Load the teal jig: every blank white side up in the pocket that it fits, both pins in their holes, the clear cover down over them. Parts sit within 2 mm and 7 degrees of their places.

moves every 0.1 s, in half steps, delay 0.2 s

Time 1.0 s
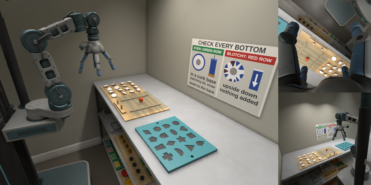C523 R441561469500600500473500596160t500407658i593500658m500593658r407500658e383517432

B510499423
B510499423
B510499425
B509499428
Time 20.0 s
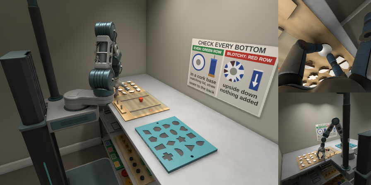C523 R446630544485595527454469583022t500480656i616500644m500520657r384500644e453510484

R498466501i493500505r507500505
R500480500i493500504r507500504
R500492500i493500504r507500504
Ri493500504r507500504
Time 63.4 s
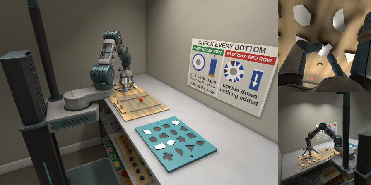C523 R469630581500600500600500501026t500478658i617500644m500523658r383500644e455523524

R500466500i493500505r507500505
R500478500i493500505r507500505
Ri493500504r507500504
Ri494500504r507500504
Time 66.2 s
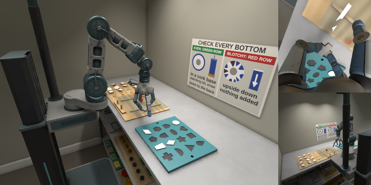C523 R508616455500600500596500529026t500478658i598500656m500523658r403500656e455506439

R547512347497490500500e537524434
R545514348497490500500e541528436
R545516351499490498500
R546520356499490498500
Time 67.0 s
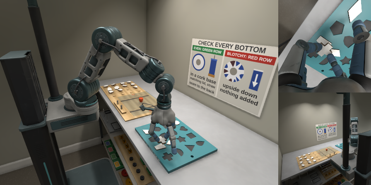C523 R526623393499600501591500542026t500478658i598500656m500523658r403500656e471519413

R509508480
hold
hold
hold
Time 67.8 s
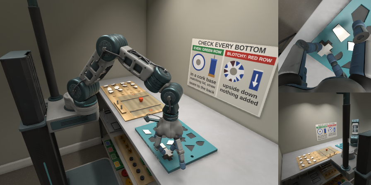C523 R529626385500600500590500544026t500478658i598500656m500523658r403500656e474522409

R502524503
R501522502
R500514500
R500508500
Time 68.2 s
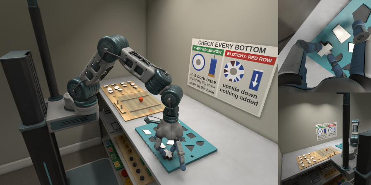C523 R530630385500600500589500545026t500478658i598500656m500523658r403500656e476524409

R500506500
R500506500
R500504500
hold
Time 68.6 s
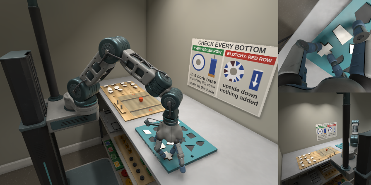C523 R530632385500600500589500545026t500478658i598500656m500523658r403500656e476525409

R500502500498500501500
hold
hold
Rm500484492
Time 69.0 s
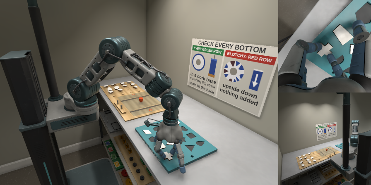C523 R530632385500600500589500545026t500478658i598500656m500523658r403500656e476525409

Rt500507496i506500497m500488494r493500496
R500502500500500500500t500500499i515500491m500497498r483500490
Rt500496500i520500487m500504500r480500487
Rt500495500i515500490m500505500
Ri513500490m500506501r488500491
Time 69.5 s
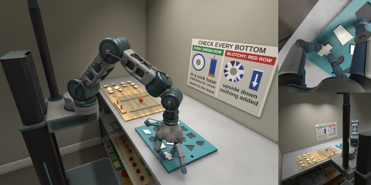C523 R530632385500600500589500545026t500477657i610500649m500522657r390500649e476525409

Ri509500493m500505501
Rm500502500r495500496
R500498500r496500497
R498490501t500501500m500499500
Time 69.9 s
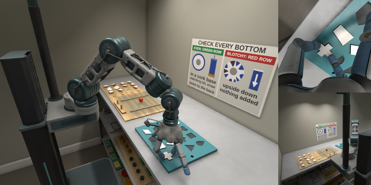C523 R530632385500600500589500545036t500473657i623500639m500528658r378500640e476525409

R498478507t500504500m500495500
R490458526500498500500t500502499m500496498r501500501
R481444553500496500500t500503500m500497500r501500500
R466446592500492500500t500502499m500495498r501500501
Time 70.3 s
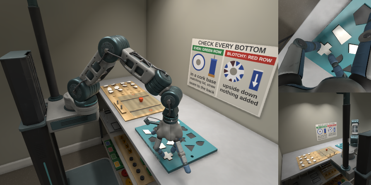C523 R529627387500600500589500545031t500475657i624500638m500525657r376500638e474522411

R454460624500488500500t500501501m500499501r499500499
R446472643501484502500t500502499i499500501m500496498r500500501e439456562
R442482649501482502500t500498501i500500499m500502501r500500499e441466557
R442488649501480502500t500503499i499500501m500496499r501500501
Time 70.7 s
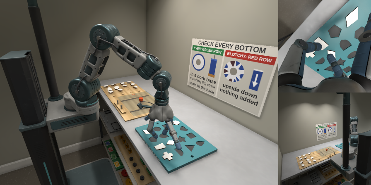C523 R519618414501600499584500554025t500477657i624500638m500521656r376500638e462511423

R444492650501480502500t500506498i495500504m500491497r504500503
R443494653501480502500t500508497i493500506m500488495r507500506
R442494652502478503500t500498502i501500499m500504502r499500499
R443496653502478503500
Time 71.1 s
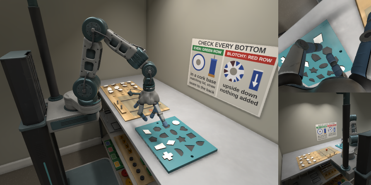C523 R508616442501600499577500564014t500482655i620500641m500515654r380500641e451506435

R445498652501478502500t500494502
R445500652501478502500e506500539
R443500653501480502500t500499500e517502543
R442500652501480502500m500501500
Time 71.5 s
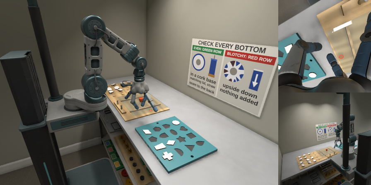C523 R494616477501600499565500576027t500477657i623500639m500522657r377500639e449505443

R443502653501478502500
R443504653501478502500
R444504650501480502500
R442504649503480500500
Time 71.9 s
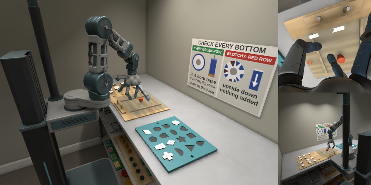C523 R484616505500600499554501584027t500476658i623500639m500523657r377500639e453505459

R441504650503478500500
R439506648501478502500
R439508648501480502500
R443510646503480500500
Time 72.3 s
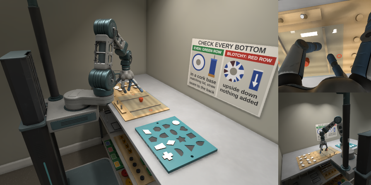C523 R469617540500600499539501592028t500476658i623500639m500523657r377500639e455508482

R445510639503480500500
R453510617502482499500
R463510594502486499500
R478508562503492500500
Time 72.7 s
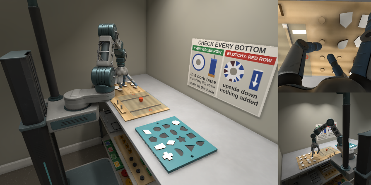C523 R458619568500600499526501597028t500476658i623500638m500523657r377500639e452514506

R489506534503496500500
R497502512
hold
hold
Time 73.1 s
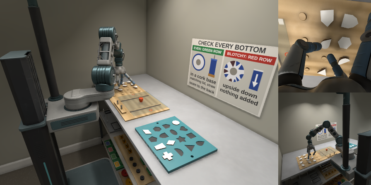C523 R455620574500600499523501597028t500476658i623500638m500523657r377500639e450517513

hold
R500500500
R500508500
R500524500
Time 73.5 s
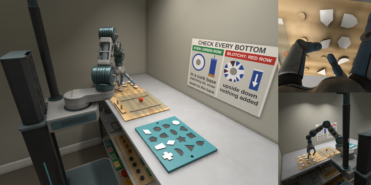C523 R455620574500600500523500597028t500476658i623500638m500523657r377500639e450517513

R502536499
R500540497500498500500
R500532497
R499524498
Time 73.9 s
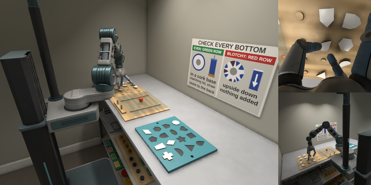C523 R455627574500600500523500597028t500476658i623500638m500523657r377500639e450519516

R500514500
R500508500
hold
hold
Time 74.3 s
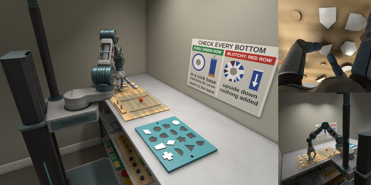C523 R455631574500600500523500597028t500476658i623500638m500523657r377500639e450521518

R500500500t500505500m500495500
hold
Rt500505500m500495500
Rt500506500m500495500
Rt500506500m500495500
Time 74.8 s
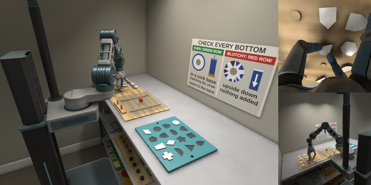C523 R455631574500600500523500597020t500480658i623500638m500520658r377500639e450521518

Rt500506500m500494500
Rm500495500
Rt500504498m500495498
Rt500507496i496500504m500490494r504500504
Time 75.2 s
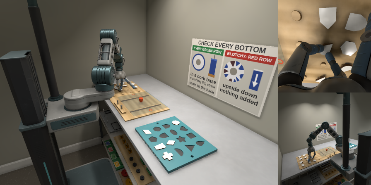C523 R455630574500600500523500597012t500485659i623500638m500516659r377500639e450521517

Rt500511493i493500506m500484490r507500506
R500502500
R500488500i493500505r507500505
R500474500i493500505r507500505
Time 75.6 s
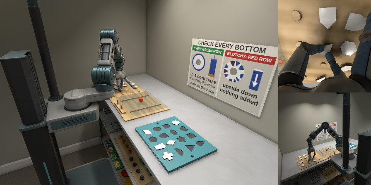C523 R455630574500600500523500597012t500485658i619500642m500516658r381500642e450521517

R500464500i493500505r507500505
R500466500i493500505r507500505
R500480500i493500505r507500505
R500492500i493500504r507500504
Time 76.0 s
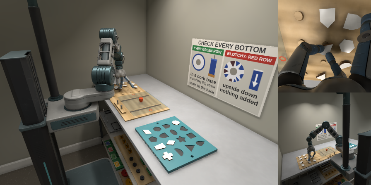C523 R455625574500600500523500597012t500486657i611500648m500517658r389500648e450518515

Ri493500504r506500503
hold
Ri495500503r505500502
R503496498500502500500i496500502r506500503
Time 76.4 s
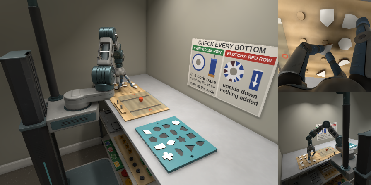C523 R455623574500600500523500597012t500486657i603500653m500517658r397500653e450518514

R503486495500506500500
R515478478500514500500
R531470452500522500500
R553472422500534500500i498500500
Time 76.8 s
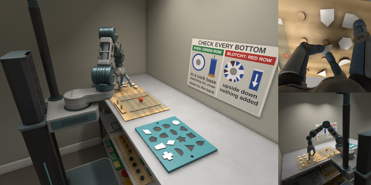C523 R456621573500600500526500597012t500486657i599500655m500517658r402500656e451516512

R573478396500544500500
R585488378500548500500
R588492370500550500500e527484399
R587496369498552501500
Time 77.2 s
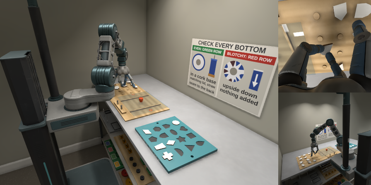C523 R471616552500600501554499584012t500486657i597500656m500517658r403500656e455510494

R589498368497552500500
R588500370497550500500
R588500370500550500500
R589500368500552500500
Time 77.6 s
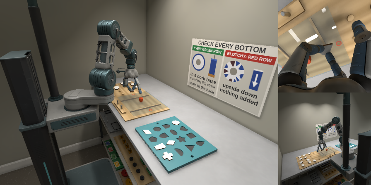C523 R487616528500600500578500562012t500486657i597500655m500517658r403500656e459508475

R589500368499552498500
R588500370497552500500
R590500369497552500500
R590502369500552500500e533512448
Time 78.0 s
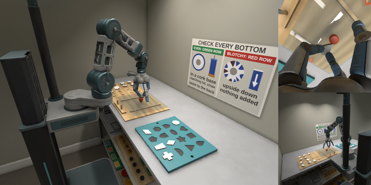C523 R509616497500600500597500524012t500486657i597500655m500517658r403500656e463508461

R590504369499550498500e538516449
R590504369499550498500
R588506370499552498500
R588508370499552498500
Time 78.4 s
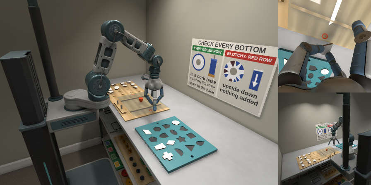C523 R525616473500600500600500491012t500486657i597500655m500517658r403500656e471511451

R588510370499552498500
R590512372499550498500
R588514370499550498500
R588518370499552498500
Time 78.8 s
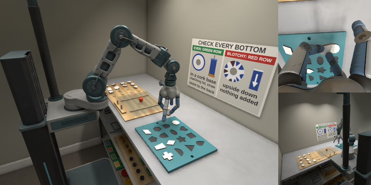C523 R544618445499600500589501455012t500486657i597500655m500517658r403500656e484518441

R586520374499552498500
R579524391499546498500
R567524411498538497500
R547522437498528497500
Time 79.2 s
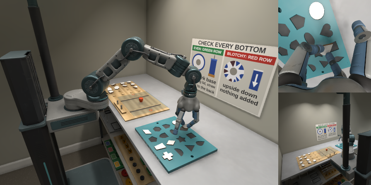C523 R562622418499600500566501425012t500486657i597500655m500517658r403500656e498534430

R531516465499516498500
R517508486499508498500
hold
hold
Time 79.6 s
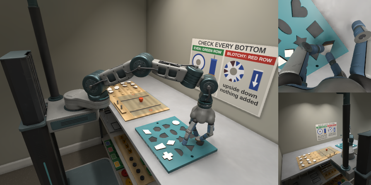C523 R571626406499600500552501414012t500486657i597500655m500517658r403500656e504546426

hold
hold
hold
R500500500
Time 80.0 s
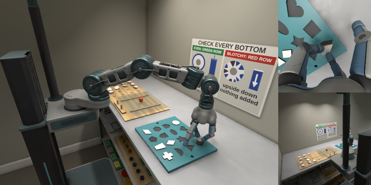C523 R571626406500600499551500414012t500486657i597500655m500517658r403500656e504546426

R501508502502502499500
R501522502502508499500
R501528502502510499500
R501522502
R500514500
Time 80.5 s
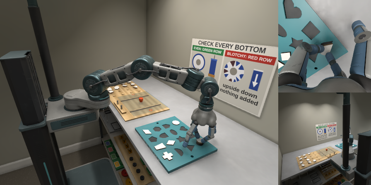C523 R572629406500600500547500412012t500486657i597500655m500517658r403500656e504547426

R500510500
R500506500
R500504500
R500504500
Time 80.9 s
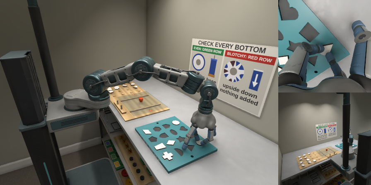C523 R572632406501600501547500412012t500486657i597500655m500517658r403500656e505548426

hold
hold
Rt500510495i503500499m500485492r497500499
Rt500504497i510500495m500492495r487500493
Rt500497500i519500489m500501499r482500489
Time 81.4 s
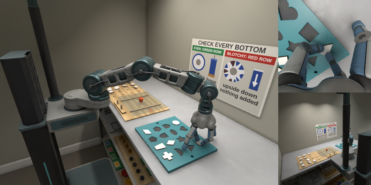C523 R572632406501600500547500412012t500485658i597500655m500516658r402500656e505548426

Rt500495500i521500486m500504500r477500484
Rt500495500i518500487r484500488
Rt500495501i512500491m500505501r489500491
R500496500i506500495
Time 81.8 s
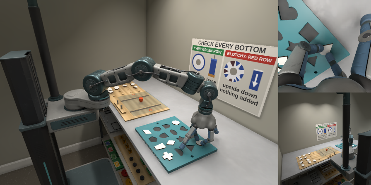C523 R572632406501600500547500412017t500481657i618500643m500517657r380500642e505548426

R500486500t500500501m500504501r498500498
R489468512500498500500t500495500m500508501e484470500
R472448532500492500500m500505500
R449442561500482500500
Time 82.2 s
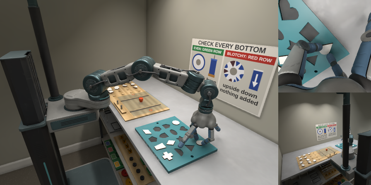C523 R571629407501600500547500412024t500479658i624500638m500522658r376500638e503545426

R426452590500468500500t500499500
R408466609498452501500
R399476620500438503500
R395484625500428503500
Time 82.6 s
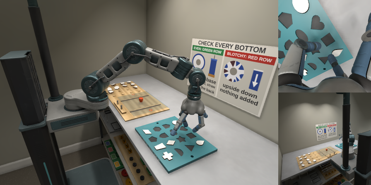C523 R554619427501600500570499429032t500475658i624500638m500525657r376500638e491525434

R395488628501424502500
R395490628501422502500e423456538
R395494628500422503500e429468533
R396496627500422503500
